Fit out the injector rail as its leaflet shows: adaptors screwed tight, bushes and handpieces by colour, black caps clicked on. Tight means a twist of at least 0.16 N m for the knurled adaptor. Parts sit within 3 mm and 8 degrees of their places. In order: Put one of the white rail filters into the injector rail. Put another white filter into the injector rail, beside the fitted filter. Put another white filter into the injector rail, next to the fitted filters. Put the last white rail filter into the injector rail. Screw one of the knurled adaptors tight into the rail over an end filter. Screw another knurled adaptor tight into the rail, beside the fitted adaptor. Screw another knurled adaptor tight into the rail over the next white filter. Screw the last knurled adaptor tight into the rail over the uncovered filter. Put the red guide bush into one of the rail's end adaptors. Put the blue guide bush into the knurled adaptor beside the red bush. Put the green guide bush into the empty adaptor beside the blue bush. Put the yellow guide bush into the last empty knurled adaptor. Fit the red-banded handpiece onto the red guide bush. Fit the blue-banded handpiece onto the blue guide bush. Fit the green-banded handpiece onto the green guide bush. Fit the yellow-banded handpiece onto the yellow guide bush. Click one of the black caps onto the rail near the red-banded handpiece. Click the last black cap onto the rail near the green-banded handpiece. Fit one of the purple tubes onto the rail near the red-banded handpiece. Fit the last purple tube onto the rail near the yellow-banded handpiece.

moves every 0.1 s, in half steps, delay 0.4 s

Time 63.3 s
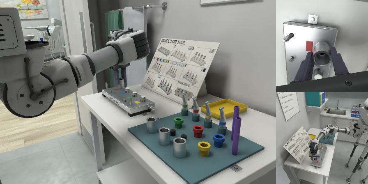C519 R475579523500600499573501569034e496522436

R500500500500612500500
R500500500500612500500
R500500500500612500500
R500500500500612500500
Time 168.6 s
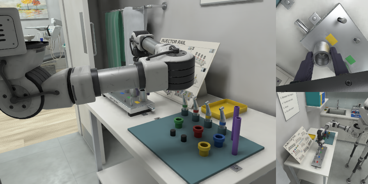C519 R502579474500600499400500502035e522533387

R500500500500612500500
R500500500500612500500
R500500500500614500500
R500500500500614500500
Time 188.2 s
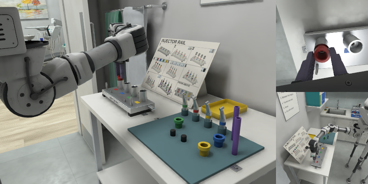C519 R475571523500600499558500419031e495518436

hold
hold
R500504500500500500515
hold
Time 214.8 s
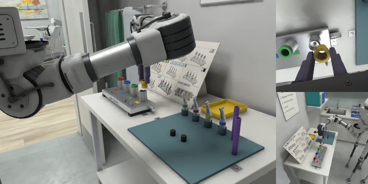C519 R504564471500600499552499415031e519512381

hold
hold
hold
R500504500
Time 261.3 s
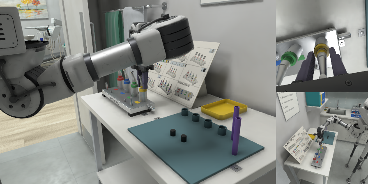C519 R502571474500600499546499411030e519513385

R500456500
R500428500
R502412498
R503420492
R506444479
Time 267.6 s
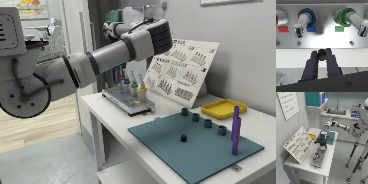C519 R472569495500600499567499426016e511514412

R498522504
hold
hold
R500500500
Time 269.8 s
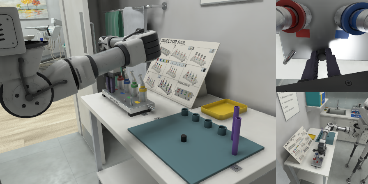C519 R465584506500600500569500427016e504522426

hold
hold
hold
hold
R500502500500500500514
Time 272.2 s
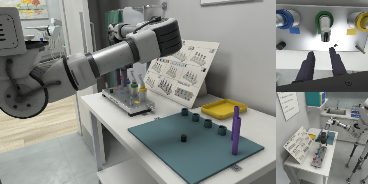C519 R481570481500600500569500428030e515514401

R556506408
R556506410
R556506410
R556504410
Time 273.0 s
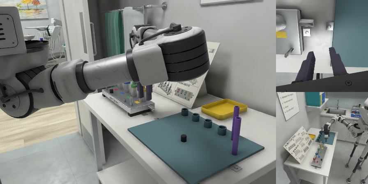C519 R505573442500600500569500428030e520518356

R558508410
R556514412
R553522417
R540534434
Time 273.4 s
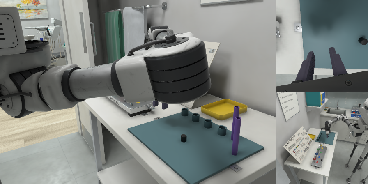C519 R517574423500600500569500428030e514521335

R526540457
R514532479
R505520493
R500510500
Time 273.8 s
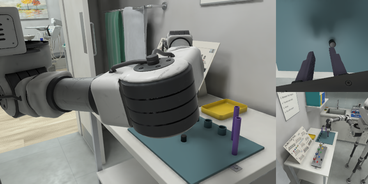C519 R528577404499600500569500427030e505525320

hold
R500500500
hold
R500502500
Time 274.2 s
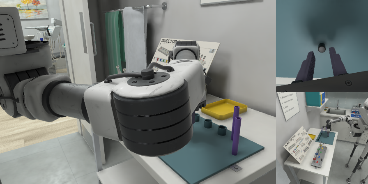C519 R531583400499600499569500427030e502529316

R500516500
R500530500
R500534500
R500532500
R500520500
hold
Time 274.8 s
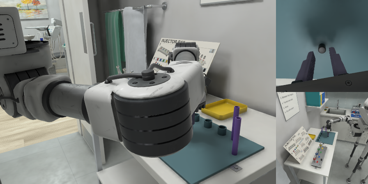C519 R531585400500600499569500427030e503530316

hold
R500500500500500500479
hold
hold
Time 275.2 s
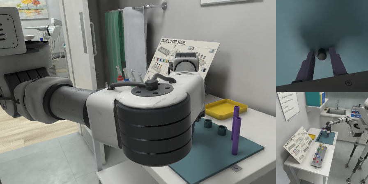C519 R531591400500600499569500427030e503533316

hold
hold
hold
R500496500
R498480502
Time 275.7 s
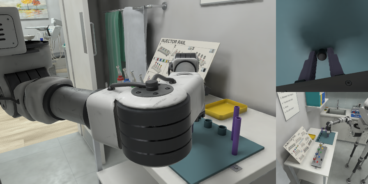C519 R531591400500600499569500427017e503533316

R493464509
R479452532
R463450556
R451458575e537478557
R445468581
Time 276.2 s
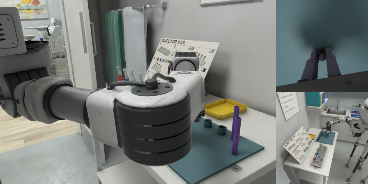C519 R531590401500600499569500427017e503532316

R445476583
R444480586
R442482586
R444480586
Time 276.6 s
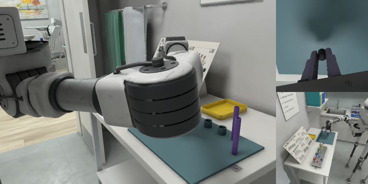C519 R524580411500600499569499427017e508526323

R444480586
R444482586
R443482584
R443484584e509484600
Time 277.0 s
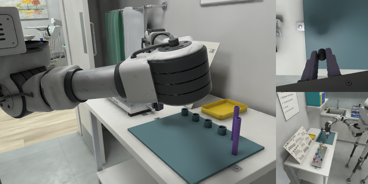C519 R512575429500600499569499428017e516522340

R444490586e505492602
R444498586
R445510583
R449524577
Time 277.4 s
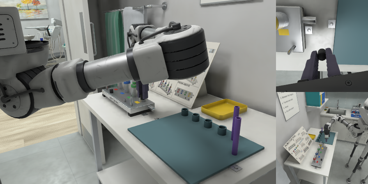C519 R500571447500600499569499428017e520516360

R463538556
R479544532
R491536513
R498522502
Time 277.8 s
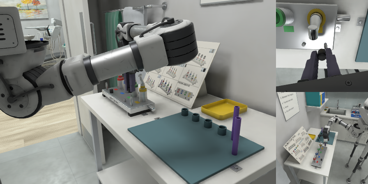C519 R488570465500600499569499427017e520515382

hold
R500502500
R500500500
hold
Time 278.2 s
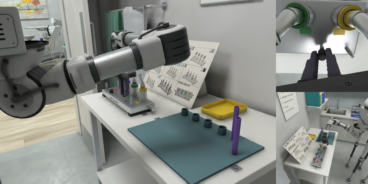C519 R483579474500600499569499427017e519518392

hold
R500504500
R500506500
R500508500
R500510500
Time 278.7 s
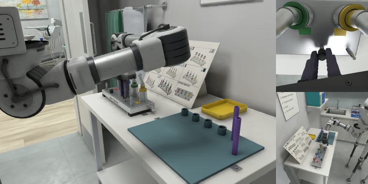C519 R483580474500600499569499427017e519519392

R500512500
R500510500
R500510500
R500510500
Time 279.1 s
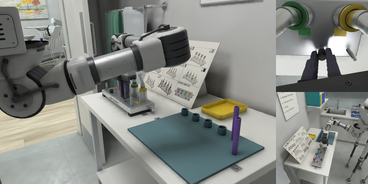C519 R483581474500600499569499427017e519519392

R500510500
R500510500
R500512498
R500516498
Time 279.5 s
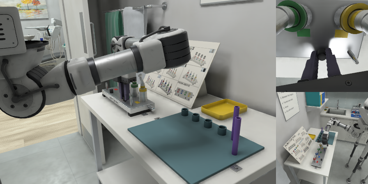C519 R483583474500600499569499427017e519520392

R500520500
R500502500500500500500
hold
hold
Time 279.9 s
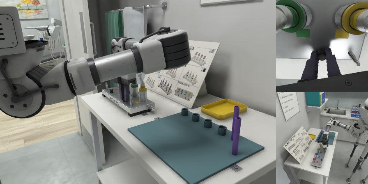C519 R483584474500600500569500427017e520521392

hold
hold
hold
R500500500498500500511
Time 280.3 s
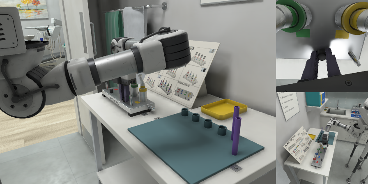C519 R483584474500600500569500428017e520520392

hold
hold
hold
hold
hold
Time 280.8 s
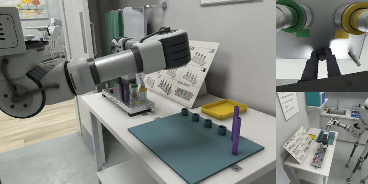C519 R483584474500600499569499428017e520520392

hold
R502484498
R506464495
R519442484
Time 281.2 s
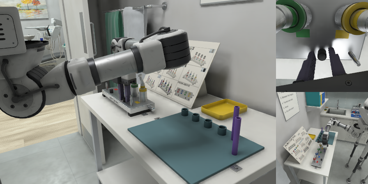C519 R483584474500600499569499428028e519520392

R535430469
R556436453
R569448443
R574462437
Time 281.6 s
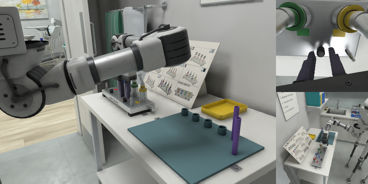C519 R484579473500600499569499428028e519519391

R576474433
R580482430e498508418
R582486430e497514422
R582490430
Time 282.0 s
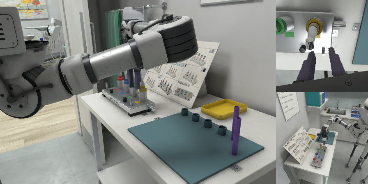C519 R496566462500600499569499428028e520513378

R580492430
R580492430
R580492432
R580492430
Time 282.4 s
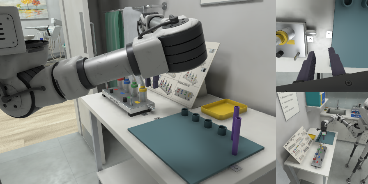C519 R513563447500600499569500428028e520514361

R580492430
R582492430
R582492430
R580492430e481484468
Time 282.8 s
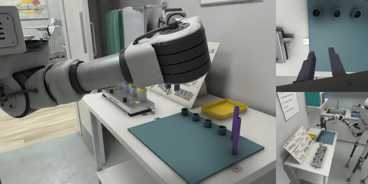C519 R530561433499600499569500428028e517516347

R580492430e481478474
R580492430
R580498432
R567508442
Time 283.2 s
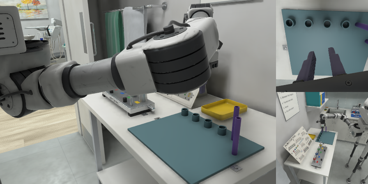C519 R547559418499600499569500428028e514517337

R550518455
R528522475
R511518491
R502510498
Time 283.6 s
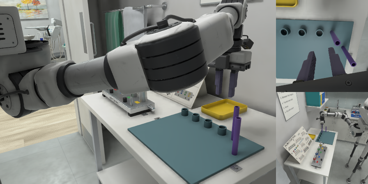C519 R564558403499600500569500428028e511515333

R500504500
hold
hold
R500520502
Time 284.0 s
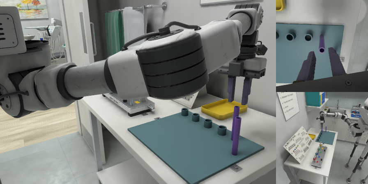C519 R569562398499600499569500428028e511517332

R500544502
R500564500
R500570500
R500560500
R500544500
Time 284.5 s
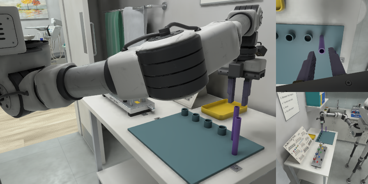C519 R569564399500600499569500428028e511518332

R500524498
hold
hold
R500498500500500500482
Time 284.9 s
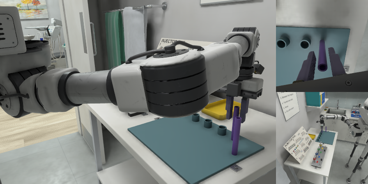C519 R569577399499600499569500428028e512525330

hold
hold
hold
hold
hold
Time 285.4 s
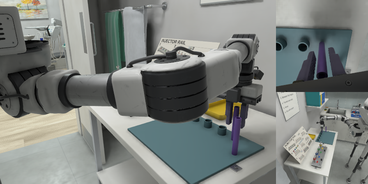C519 R569580399499600499569500428028e512526330

R500498500
R500482500500500500495
R500462500
R500450502
R496444504
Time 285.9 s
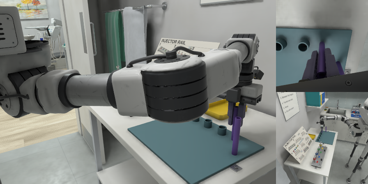C519 R569580399499600499569500428014e512526330

R484434518
R467428535
R451434555
R440446566
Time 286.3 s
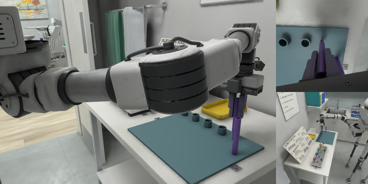C519 R569572399499600499569500428014e512523331

R433456575
R429464577
R427470579
R427472579
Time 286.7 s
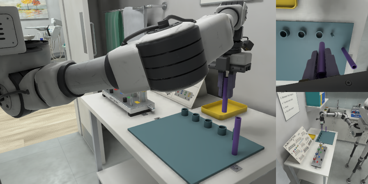C519 R561558407500600499569500428014e511515334

R427472579
R427470579
R427472579
R427472579
